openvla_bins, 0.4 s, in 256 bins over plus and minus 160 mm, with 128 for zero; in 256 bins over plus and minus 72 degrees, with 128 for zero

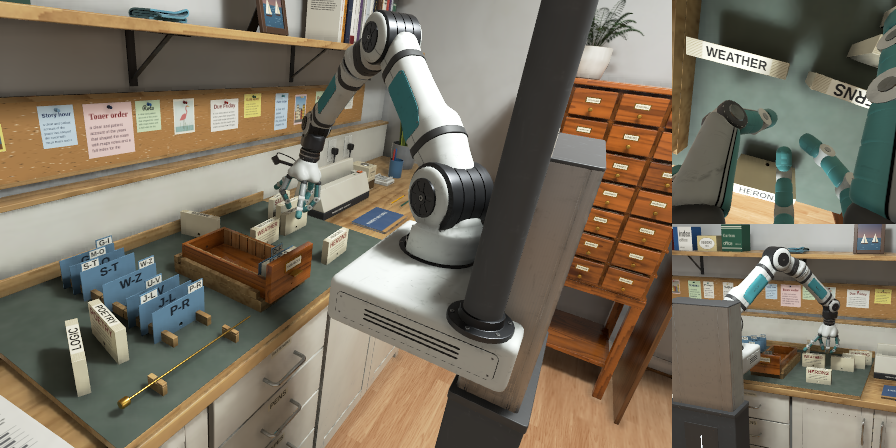R -120 -57 1303, -26 90 36, 89 7 46, 34, tips 0 -25 147, 112 -37 129, 15 20 146, -14 20 147, -112 -36 130. Base. Camera 1410, 10 -92 -39

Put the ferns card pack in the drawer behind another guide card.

131 114 189 110 179 147 55 128 128 128 128 128 128 128 128 128 128 128 128 128 128 128 128 128 128
